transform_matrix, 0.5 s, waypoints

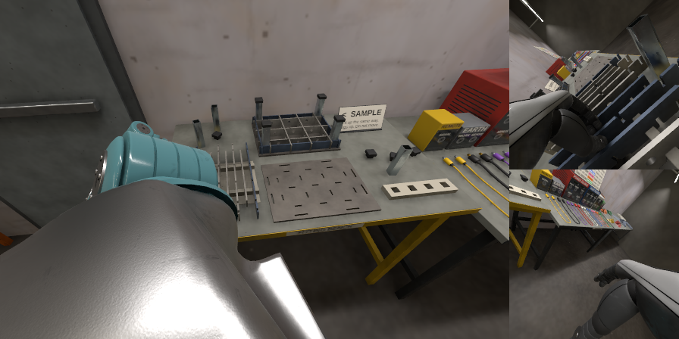R 462 -315 226, 0 0 -100, 100 0 0, 96, tips 15 -12 123, 21 106 124, 4 106 125. L 92 656 52, 14 -4 -99, -95 28 -14, 12, tips 16 -33 125, 21 -60 125, 4 -60 125. Base. Head 66 44. Camera 74 75 607, 29 66 -70, 91 -41 0
right matrix: 0.000 1.000 -0.001 0.462 1.000 0.000 0.000 -0.315 0.000 -0.001 -1.000 0.226; gripper: 0.096; thumb: 0.015 -0.012 0.123; index: 0.021 0.106 0.124; middle: 0.004 0.106 0.125
left matrix: -0.287 -0.948 0.138 0.092 -0.958 0.284 -0.042 0.656 0.001 -0.145 -0.989 0.052; gripper: 0.012; thumb: 0.016 -0.033 0.125; index: 0.021 -0.060 0.125; middle: 0.004 -0.060 0.125
base: 0.000 0.000 0.000
head: 1.152 0.769

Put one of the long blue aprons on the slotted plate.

right matrix: 0.001 1.000 -0.001 0.462 1.000 -0.001 0.000 -0.315 0.000 -0.001 -1.000 0.226
left matrix: -0.287 -0.948 0.134 0.092 -0.958 0.286 -0.031 0.656 -0.009 -0.137 -0.990 0.047; gripper: 0.004; thumb: 0.016 -0.039 0.125; index: 0.021 -0.057 0.126; middle: 0.004 -0.056 0.126
